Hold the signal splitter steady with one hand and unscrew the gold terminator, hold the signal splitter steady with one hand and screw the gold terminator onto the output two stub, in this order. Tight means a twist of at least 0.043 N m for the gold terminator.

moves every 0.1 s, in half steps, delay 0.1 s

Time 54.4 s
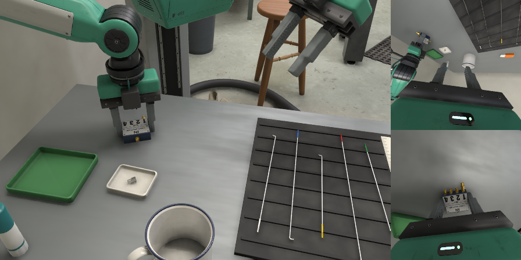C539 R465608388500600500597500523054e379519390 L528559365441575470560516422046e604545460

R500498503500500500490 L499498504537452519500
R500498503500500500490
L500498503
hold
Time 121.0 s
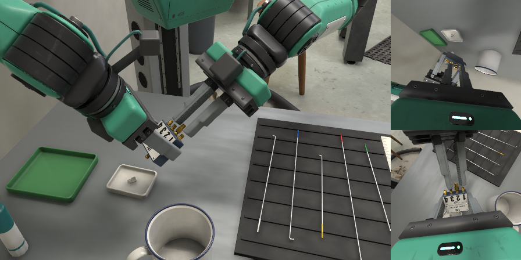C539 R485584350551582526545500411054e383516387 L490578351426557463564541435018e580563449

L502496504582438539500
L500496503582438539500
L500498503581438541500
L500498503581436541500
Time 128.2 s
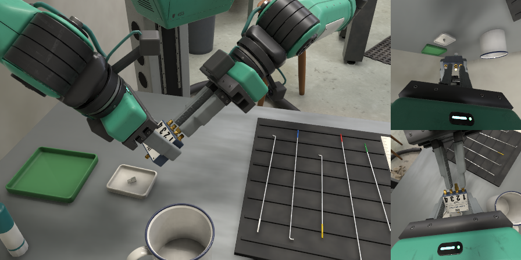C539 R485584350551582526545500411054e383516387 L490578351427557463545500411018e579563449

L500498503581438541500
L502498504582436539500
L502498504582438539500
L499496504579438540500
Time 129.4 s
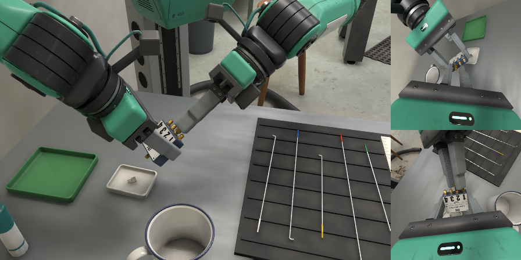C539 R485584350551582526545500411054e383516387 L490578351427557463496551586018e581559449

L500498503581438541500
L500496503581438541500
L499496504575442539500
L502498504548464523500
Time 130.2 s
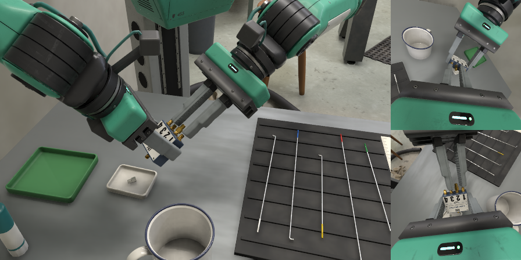C539 R485584350551582526545500411054e383516387 L490578350427557463440473575018e582556448

hold
hold
L500498503498500499496
hold
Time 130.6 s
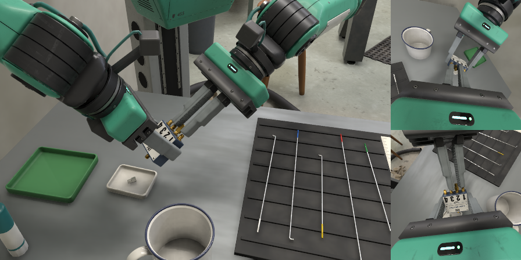C539 R485584350551582526545500411054e383516387 L490578351427557463440472575008e582556448

L502498504500500500497
hold
hold
L500496503
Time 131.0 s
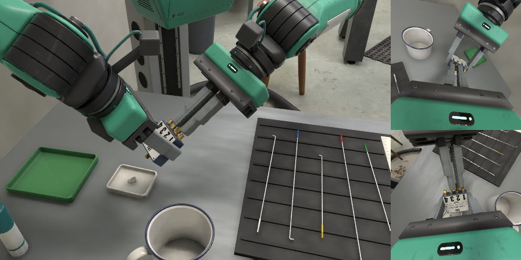C539 R485584350551582526545500411054e383516387 L490578351427557463440473575007e582556448

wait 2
L500498503466526484500
L500498503432552468500
L502498504421562460500
L500496503419562459500
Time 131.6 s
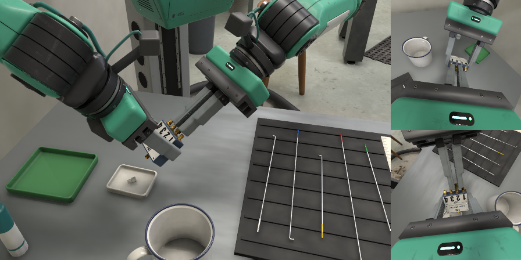C539 R485584350551582526545500411054e383516387 L490578351426557463460507591007e581558448

L500498503418562461500
L500498503418562461500
L502498504418562461500
L502496504418562461500
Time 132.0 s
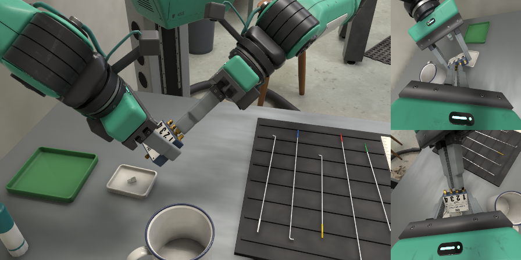C539 R485584350551582526545500411054e383516387 L490578351427557463512565575007e581560449

L500496503419562459500
L500496503419560459500
L500498503418562461500
L500498503418562461500
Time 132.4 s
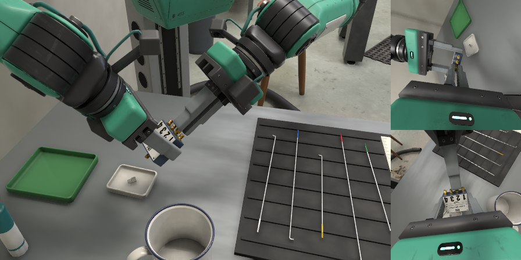C539 R485584350551582526545500411054e382516387 L490578351427557463558581512007e580561449

L500498503418562461500
L500496503419562462500
L500496503418562461500
L500496503418562461500
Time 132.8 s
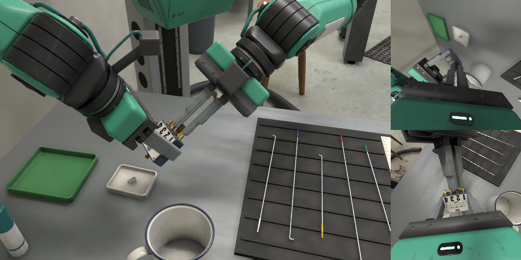C539 R485584350551582526545500411054e383516387 L490578351427557463566546441007e579563449

L500496503418562461500
L500496503419562459500
L500496503421562460500
L500496503418562461500
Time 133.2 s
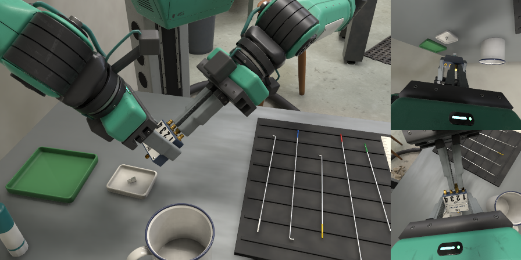C539 R485584350551582526545500411054e382516387 L490578351427557463533482407007e579563449

L500498503418562461500
L500498503418562461500
L500496503418562461500
L500496503419562459500
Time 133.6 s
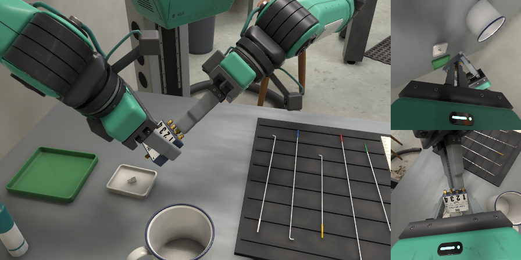C539 R485584350551582526545500411054e383516387 L490578350427557463479429433007e578565449

L500496503419562459500
L500496503418562461500
L500498503418562461500
L502498504422560462500
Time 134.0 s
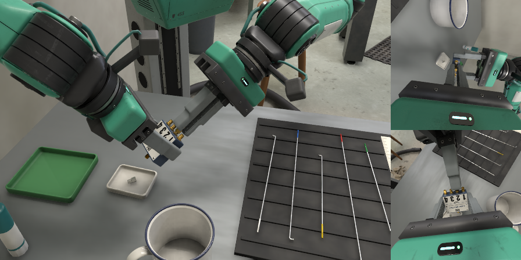C539 R485584350551582526545500411054e382516387 L490578350427557463442419491007e578565449

L500496506441544470500
L499496504463528481500
L500496503484514491500
hold
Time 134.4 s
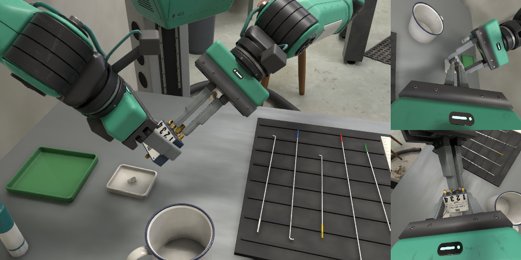C539 R485584350551582526545500411054e382516387 L490578351427557463432442545008e578565449

hold
hold
L500498503499500502511
hold
hold
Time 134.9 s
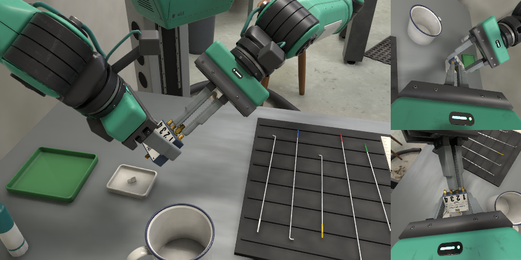C539 R485584350551582526545500411054e383516387 L490578350426557463432443546018e578565449

hold
L506492508500500500494
L516484512
R498496511499496502500 L531474519504496501514
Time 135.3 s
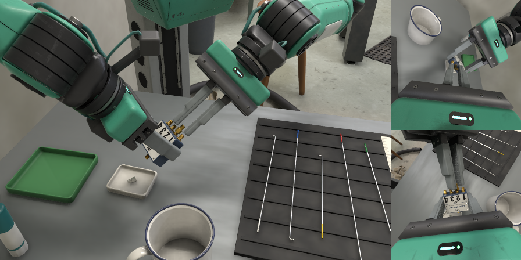C539 R485584350551582526545500411054e383516387 L491577351426557463433443546012e580565450

R492498522497490503500 L547464525512490505500
R484498537496480507500 L553456530518486510518
R477500551492472512500 L558454531524482512500e542492518
R473502559491468513500 L558454531528480514507
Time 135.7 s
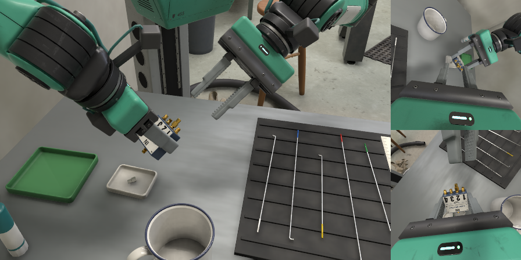C539 R482585355545584529554500416054e382516388 L500570356427557462432435535035e587563452

R473502556491468513500 L555454532528480514500
R474504552491468513500 L547460528524482512503
R475506550490466512500 L539468523519486511500
R477508548489466509500 L524480515513492506500
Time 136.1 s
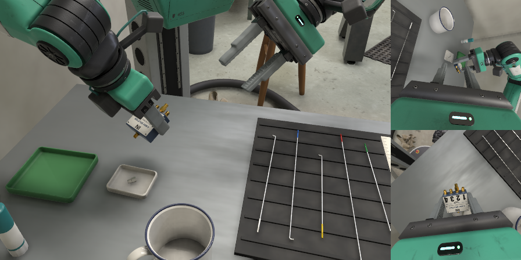C539 R476586368528591531575500434054e379515390 L512560362426557463436423510045e598560458

R478508544489466509500 L509490508
R477510541488466508500 L500496503
R480512538487466509500
R483514535485468508500
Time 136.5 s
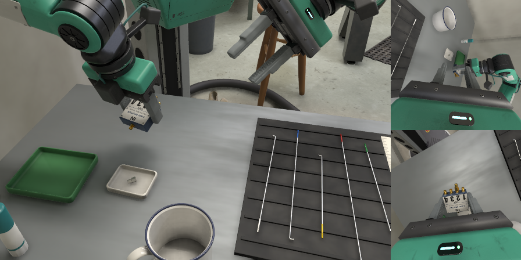C539 R471589377514595528590500455054e378515391 L514559363427557463437423507045e599559458

R485514532486468507500e503504497
R485516529488468505500e498506499
R485518527486466504500 L500498503500498500500
R488518524485466503500
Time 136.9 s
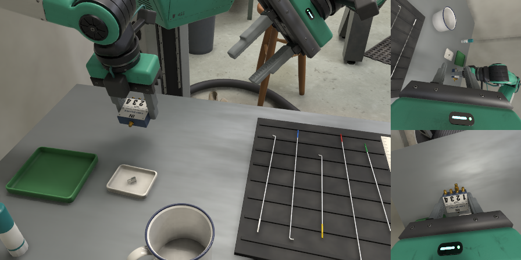C539 R468593382505598520598500478054e378516391 L514560363427557463437423506045e599559458

R489520522485466503500
R489522519485468503500
R491524516485468503500
R494526513484468500500
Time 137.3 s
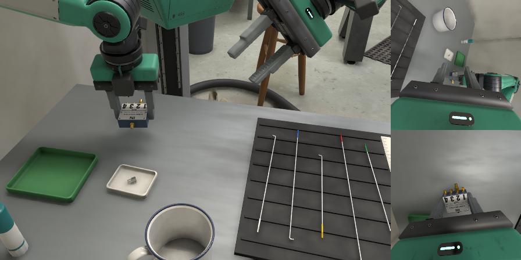C539 R466598386500600509600500503054e378517391 L514559363427557463437423506045e599559459

R495528512486468498500
R495528509489474498500
R496530507493484499500
R499528507496492499500
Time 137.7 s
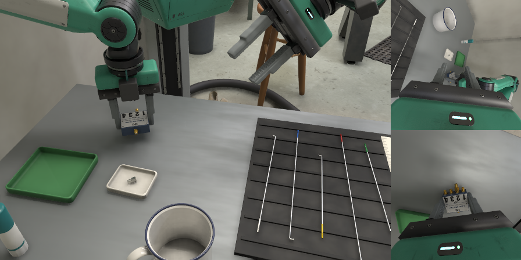C539 R465605388500600501598500522054e378519391 L514559363427557463437423506045e599559459

R500522506497498500500
R500510503
R500502503
R500498503500500500540
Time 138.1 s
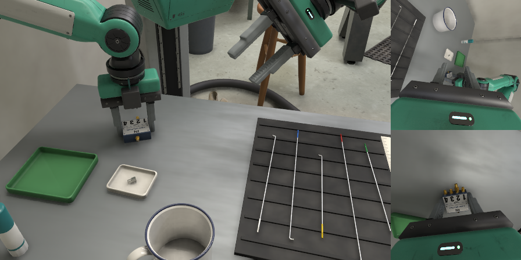C539 R465609388500600500597500523054e379518390 L514560363427557463437423506045e599559459

R500498503500500500540
R500498503500500500531
hold
hold
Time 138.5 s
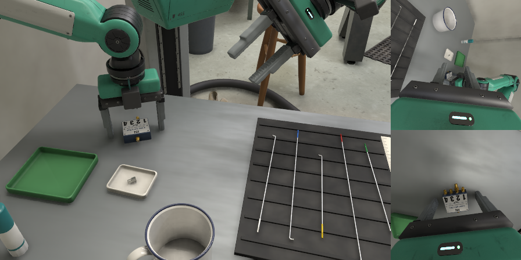C539 R465609388500600500597500523100e379518390 L514559363427557463437423506045e599559459

hold
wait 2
R499486502
R499472502
R502456501
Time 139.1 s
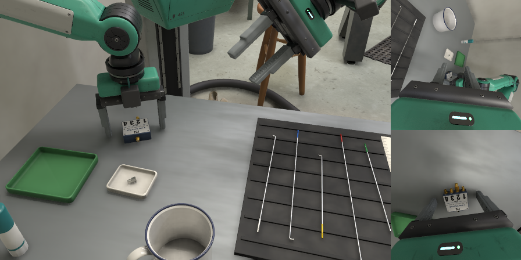C539 R465607388500600500597500523100e379518390 L514560363427557463437423506045e599559459

R501444498
R503430487e491494511
R507424477e498486506
R510434477
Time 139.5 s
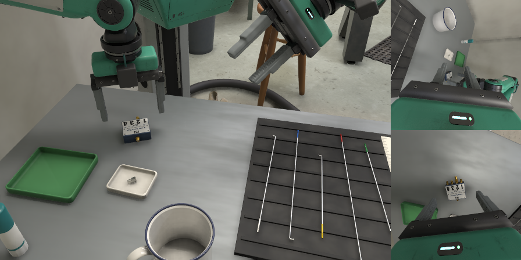C539 R465594386500600500597500523100e375518393 L514559363427557463437423506045e599559459

R507452482
R504474493
hold
hold
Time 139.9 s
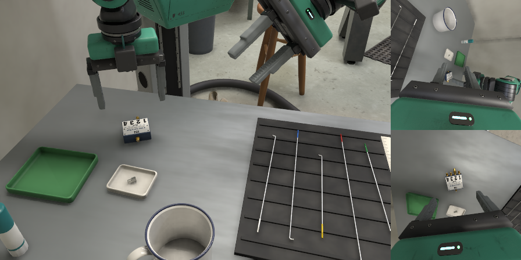C539 R467586382500600500597500523100e376514393 L514560363427557463437423506045e599559459

hold
hold
hold
hold
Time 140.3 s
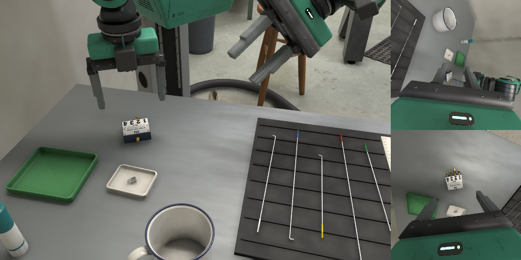C539 R467586382500600500597500523100e376514393 L514559363427557463437423506045e599559459

hold
hold
hold
hold
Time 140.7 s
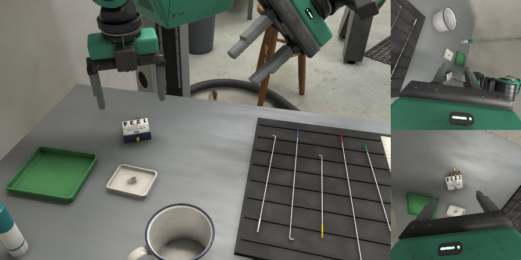C539 R467586382500600500597500523100e376514393 L514559363427557463437423506045e599559459

done
